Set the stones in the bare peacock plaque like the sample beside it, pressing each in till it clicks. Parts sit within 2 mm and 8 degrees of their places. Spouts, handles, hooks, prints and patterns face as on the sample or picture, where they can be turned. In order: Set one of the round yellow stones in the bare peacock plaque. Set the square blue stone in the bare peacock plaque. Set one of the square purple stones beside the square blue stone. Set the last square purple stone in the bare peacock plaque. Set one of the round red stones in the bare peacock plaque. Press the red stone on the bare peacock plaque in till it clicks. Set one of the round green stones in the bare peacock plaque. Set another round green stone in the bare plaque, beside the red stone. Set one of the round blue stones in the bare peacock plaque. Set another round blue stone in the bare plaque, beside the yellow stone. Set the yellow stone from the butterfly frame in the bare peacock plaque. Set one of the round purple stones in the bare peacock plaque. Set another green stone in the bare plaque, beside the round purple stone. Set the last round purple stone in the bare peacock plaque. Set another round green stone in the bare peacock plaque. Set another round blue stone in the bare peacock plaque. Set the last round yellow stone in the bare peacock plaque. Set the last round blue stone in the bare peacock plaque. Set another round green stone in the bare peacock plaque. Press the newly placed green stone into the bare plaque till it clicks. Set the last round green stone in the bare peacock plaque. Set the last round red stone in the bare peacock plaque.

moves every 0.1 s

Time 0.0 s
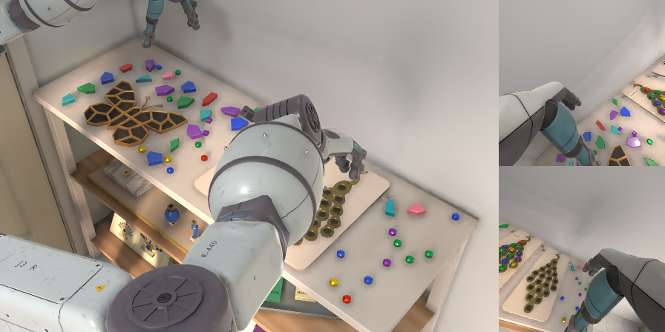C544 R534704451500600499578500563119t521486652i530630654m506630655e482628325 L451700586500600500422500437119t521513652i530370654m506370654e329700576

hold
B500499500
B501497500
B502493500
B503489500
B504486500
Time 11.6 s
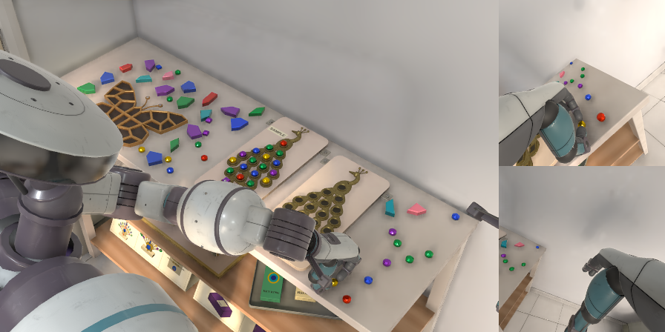C544 R614704395500600499577500563119t521486652i530630654m506630655e563628269 L544768442500600500420500439005t524461633i527425635m508445593e428743485

L500501500t500497500i500505500
Lt500496500i500505500
L500501500t500499500i500502500
Lt500499499i500502499m500500499
Lt501497497i501504497m500500496
Lt501495497i501505497
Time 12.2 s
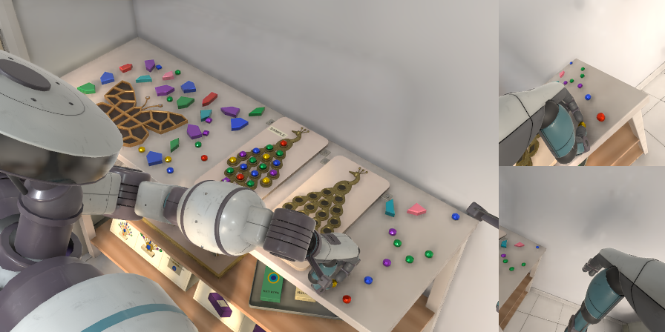C544 R614704395500600499577500563119t521486652i530630654m506630655e563628269 L544768442500600500420500439003t524461633i527429635m508445591e428743485

Lm500500496
L500497500t500493498i501506498m500500496
L500493500m500500496
L500486501i501506497m500500496
L500481503500501500500
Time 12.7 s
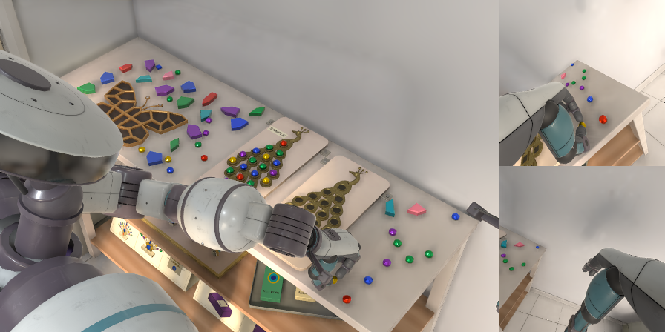C544 R614704395500600499577500563119t521486652i530630654m506630655e563628269 L544764442500600500420500440003t524460634i527428636m508445585e429742485

L500479511500502500500m500500496e502489512
L499482521500503500500
L499488533500505500500m500500496
L498494543500507500500
L498498549500507500500t501493497m500499497
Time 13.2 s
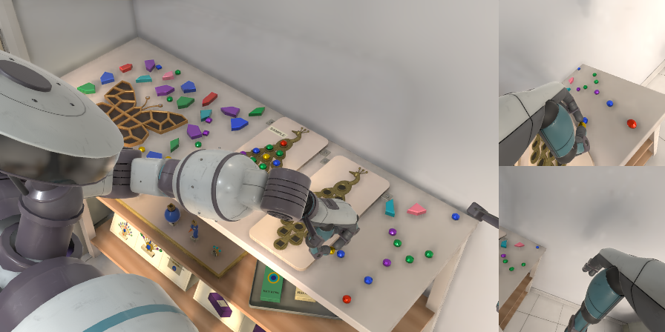C544 R614704395500600499577500563119t521486652i530630654m506630655e563628269 L544757458500600500415500447003t524460634i527429636m509445580e424735494

L498502550500507500500e472481523
L498504546499507500500
L498506539499506500500
L499506527500504499500
L499504517500503499500
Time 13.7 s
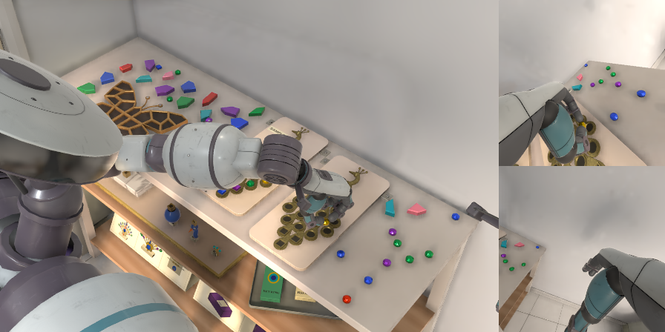C544 R614704395500600499577500563119t521486652i530630654m506630655e562628269 L543759478500600500410500456003t524460634i527429636m509444578e412728503

L499503507
L500501502
hold
hold
L502501496t501491496i501508496
L504502492
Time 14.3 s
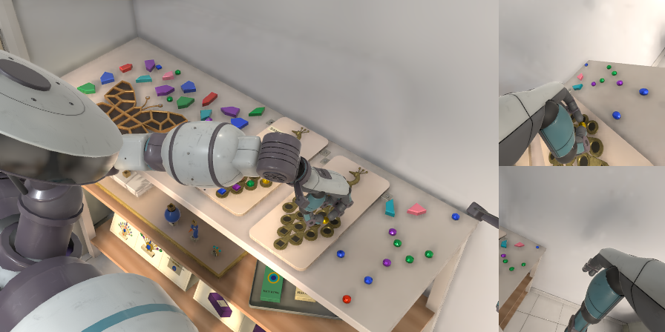C544 R614704395500600499577500563119t521486652i530630654m506630655e563628269 L543760479500600500410500457003t524460634i527429636m509444578e411728503

L504505492
L503506494t501490496
L502507496
L501507498
L500506500
